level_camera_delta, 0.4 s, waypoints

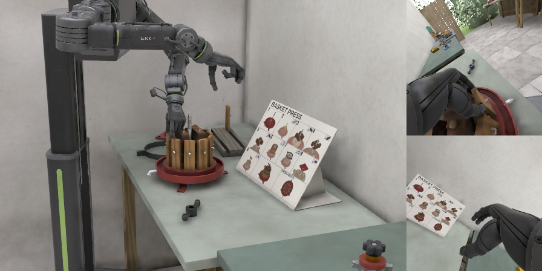R 70 398 1734, 22 96 17, 92 -26 29, 59, tips 12 4 105, 20 75 105, 6 75 106, -9 34 55, -18 33 50. L -119 676 2096, -20 98 -6, -31 0 95, 21, tips 13 -16 104, 12 -62 105, 6 -37 53, -8 -35 47, -18 -35 43. Base. Camera 847, 0 31 95, 100 -1 0

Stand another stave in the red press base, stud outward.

R500500500500500500501t500500500i500500500m500500500r500500499l500500499 L500506500500500500485t501488498i501512498m500500500r500500500l500500500 B500500500
